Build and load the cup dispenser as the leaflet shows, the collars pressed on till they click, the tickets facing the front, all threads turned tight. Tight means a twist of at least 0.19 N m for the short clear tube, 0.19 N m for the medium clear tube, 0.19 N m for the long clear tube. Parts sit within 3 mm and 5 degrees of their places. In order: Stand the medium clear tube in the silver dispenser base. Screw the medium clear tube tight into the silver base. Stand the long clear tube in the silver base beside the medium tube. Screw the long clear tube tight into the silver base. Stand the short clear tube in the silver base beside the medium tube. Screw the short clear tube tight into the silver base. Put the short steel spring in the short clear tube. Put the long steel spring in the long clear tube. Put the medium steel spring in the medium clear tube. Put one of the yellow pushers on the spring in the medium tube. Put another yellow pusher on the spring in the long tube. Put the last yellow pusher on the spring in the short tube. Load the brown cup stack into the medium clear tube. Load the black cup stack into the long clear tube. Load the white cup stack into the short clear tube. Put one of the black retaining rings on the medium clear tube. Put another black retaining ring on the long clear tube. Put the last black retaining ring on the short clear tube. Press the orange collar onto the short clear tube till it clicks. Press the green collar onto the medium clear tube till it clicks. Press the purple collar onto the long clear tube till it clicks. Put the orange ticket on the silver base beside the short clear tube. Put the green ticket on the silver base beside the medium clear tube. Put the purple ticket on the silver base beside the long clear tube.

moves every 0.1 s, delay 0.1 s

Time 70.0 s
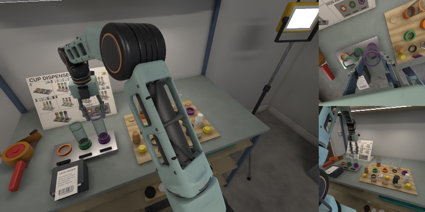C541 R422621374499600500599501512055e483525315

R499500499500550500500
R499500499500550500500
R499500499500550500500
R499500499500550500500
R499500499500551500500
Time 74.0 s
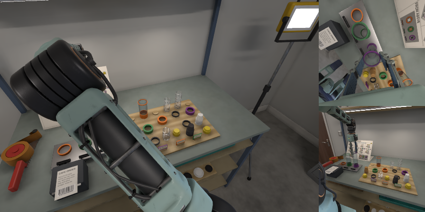C541 R422621374499600500479500598055e460530297

hold
hold
R501497500
hold
hold
R501497500500501500512
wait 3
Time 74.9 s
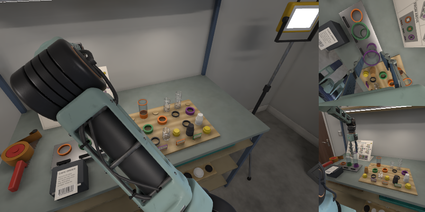C541 R422620374499600500480500598067e460530297

hold
hold
hold
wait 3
R499502500
hold
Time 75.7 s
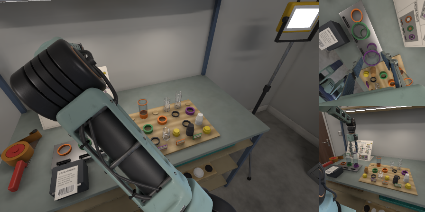C541 R422621374499600500480500598067e460530297

hold
hold
R500500500500481500500
R500500500500462500500
R501500500500455500500
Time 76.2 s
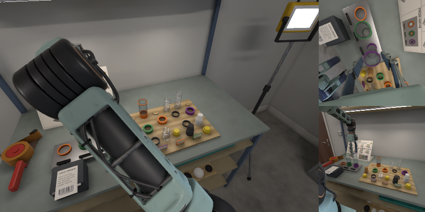C541 R421621374499600500454500589067e462529299

R501498500500459500500
R500488500500475500500
R501477501501490500496
R506470505501496500500e506493496
R514471511502496500500
